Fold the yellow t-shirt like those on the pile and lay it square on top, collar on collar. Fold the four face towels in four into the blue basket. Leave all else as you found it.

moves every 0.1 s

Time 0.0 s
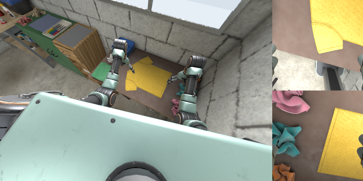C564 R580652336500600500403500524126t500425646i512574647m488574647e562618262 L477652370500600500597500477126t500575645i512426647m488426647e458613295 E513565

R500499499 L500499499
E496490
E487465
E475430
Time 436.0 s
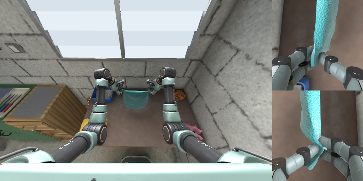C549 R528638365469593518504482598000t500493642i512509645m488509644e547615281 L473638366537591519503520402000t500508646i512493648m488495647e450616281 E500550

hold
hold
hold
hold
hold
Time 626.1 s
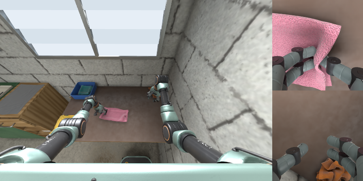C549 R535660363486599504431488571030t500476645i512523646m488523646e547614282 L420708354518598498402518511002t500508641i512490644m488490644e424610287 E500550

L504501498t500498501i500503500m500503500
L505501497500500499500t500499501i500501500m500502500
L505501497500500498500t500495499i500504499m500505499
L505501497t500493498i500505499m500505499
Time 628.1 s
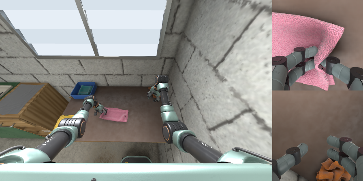C549 R535660363486599504431488571030t500476645i512523646m488523646e547614282 L421706353521598498403521512000t500508642i512492644m488492645e424611285 E500550

L505489496
L505487497499500500500
L505483497
L508480497
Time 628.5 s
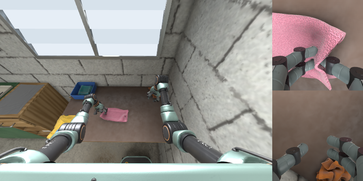C549 R535660363486599504431488571030t500476645i512523646m488523646e547614282 L423701353521598497403521511000t500508642i512492644m488492645e424614282 E500550

L509479497
L510480498
L506487498
hold
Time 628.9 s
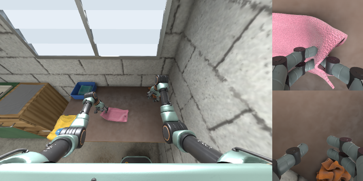C549 R534660363486599504431488571030t500476645i512523646m488523646e547614282 L426695352520598497403521511000t500508642i512492644m488492645e424617277 E500550

hold
Lt500476485
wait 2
L508494498501500502500
L515490498502500504500
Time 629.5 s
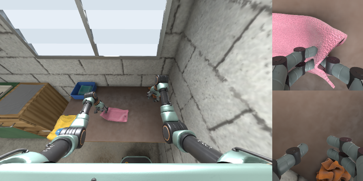C549 R535660363486599504431488571030t500476645i512523646m488523646e547614282 L427694352520598497403520511000t500508642i512492644m488492645e425617277 E500550

L520488498502500504500
L520489498502500504500
L522493497501500505500
L525497496500500505500
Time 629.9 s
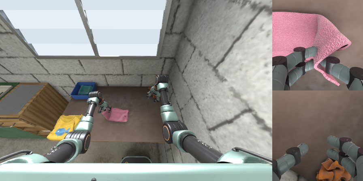C549 R534660363486599504431488571030t500476645i512523646m488523646e547614282 L434691352513599500402513512000t500508642i512492644m488492644e431621273 E500550

L528499496500500505500
L527500496500500505500
L527500496500500505500
L527500496500500504500
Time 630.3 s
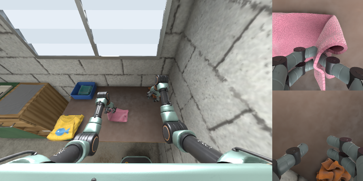C549 R534660363486599504431488571030t500476645i512523646m488523646e547614282 L445691350506600500401506512000t500508642i512492644m488493644e441622271 E500550

L525502496499500502500
L523505497498500500500
L522506497497500499500
L522506497497500498500
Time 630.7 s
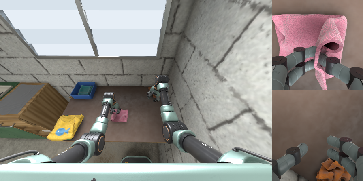C549 R534660363486599504431488571030t500476645i512523646m488523646e546614282 L455693349505600497401505512000t500508642i512492644m488493644e448621272 E500550

L521505497497500498500
L520506497497500499500
L517507497497501499500
L515508497
